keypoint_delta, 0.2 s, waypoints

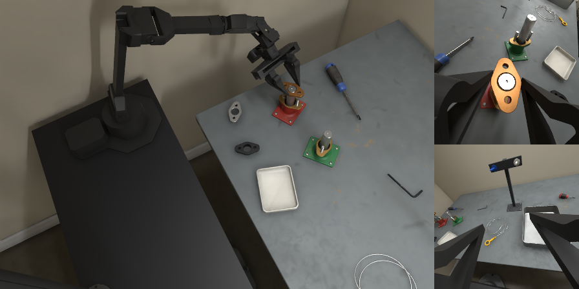R 214 768 -158, 69 42 59, 65 1 -76, 66. L 127 960 624, 47 68 -57, -76 -1 -64, 41. Camera 1086, -8 90 42, 100 9 0

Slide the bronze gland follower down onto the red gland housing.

L500500500503500503497500497
